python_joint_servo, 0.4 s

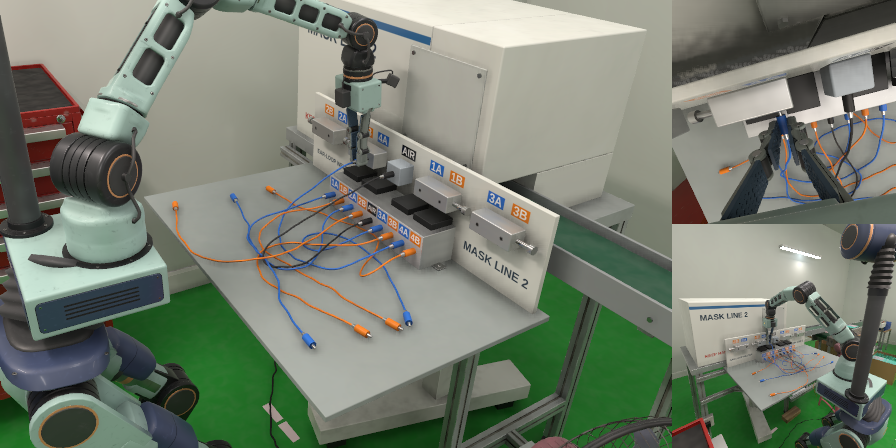R joints -35 41 -41 78 28 65 -10, 618 97 155, 9 0 -100, 2 -100 0, 12. Torso joints 295. Base. Camera -151 -991 696, 48 73 -48, 85 -53 5
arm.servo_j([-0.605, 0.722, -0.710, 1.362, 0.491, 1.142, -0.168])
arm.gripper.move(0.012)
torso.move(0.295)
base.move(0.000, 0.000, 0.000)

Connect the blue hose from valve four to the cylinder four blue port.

arm.servo_j([-0.562, 0.770, -0.692, 1.270, 0.509, 1.142, -0.162])
arm.gripper.move(0.000)
base.move(-0.001, 0.000, 0.000)
